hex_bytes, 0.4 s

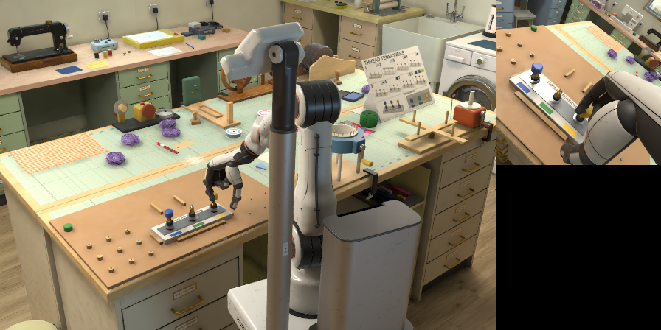R -83 935 1611, -7 99 -10, -80 0 60, 43, tips 21 20 176, 23 106 178, 9 61 105, -14 57 94, -30 55 84. Base. Camera 1042, 0 45 89, 100 0 0

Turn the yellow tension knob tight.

71D9107EB800800800A568008008007F583F7FF800800800800800800800800800800800800
